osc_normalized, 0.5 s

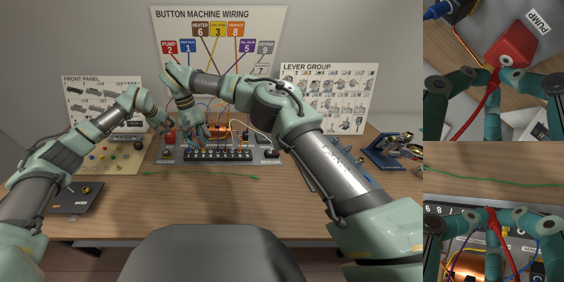R 516 43 164, -14 -25 -96, 48 83 -29, 9, tips 0 -14 144, 10 7 144, -9 6 145. L 690 215 103, 46 -16 -88, -82 30 -48, 9, tips 0 15 145, 9 -7 144, -10 -7 144. Base. Head 0 42. Camera 110 2 549, 73 0 -68, 0 -100 0

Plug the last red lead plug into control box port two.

[-0.002, -0.014, 0.002, 0.000, 0.000, 0.000, 0.99, 0.000, 0.000, 0.000, 0.000, 0.000, 0.000, 0.000, 0.000, 0.000, -0.001, -0.005, 0.005, 0.000, 0.000, 0.000, 1.00, 0.000, 0.000, 0.000, 0.000, 0.000, 0.000, 0.000, 0.000, 0.000, 0.000, 0.000, 0.000, 0.000, 0.000]
